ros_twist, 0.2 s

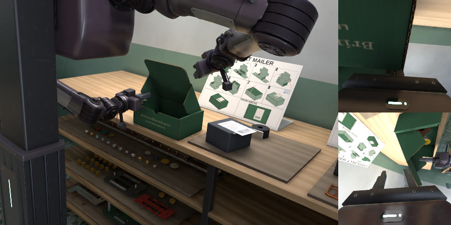R 463 -128 1053, 54 69 -47, -84 42 -35, 47. L 441 120 912, 100 1 8, -1 100 1, 2. Base. Camera -464 -748 1282, 73 60 -33, 65 -75 8

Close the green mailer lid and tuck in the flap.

right_twist: {linear: {x: 0.005, y: 0.188, z: 0.093}, angular: {x: -0.72, y: 0.28, z: 0.58}}
right_gripper: {position: 0.047}
left_twist: {linear: {x: 0.000, y: 0.000, z: 0.000}, angular: {x: 0.00, y: 0.00, z: 0.00}}
left_gripper: {position: 0.000}
cmd_vel: {linear: {x: 0.000, y: 0.000}, angular: {z: 0.00}}
